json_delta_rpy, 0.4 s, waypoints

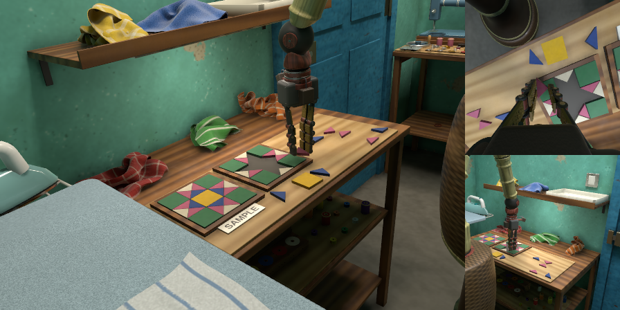R 509 180 828, -1 -1 -100, 25 97 -1, 26. Camera -150 893 1273, 72 -54 -43, -63 -77 -9

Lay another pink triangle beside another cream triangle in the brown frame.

{"arm": {"position": {"x": 16.8, "y": 49.8, "z": -7.2}, "rotation": {"roll": 0.4, "pitch": -0.2, "yaw": 21.1}, "grip": 0.16}}
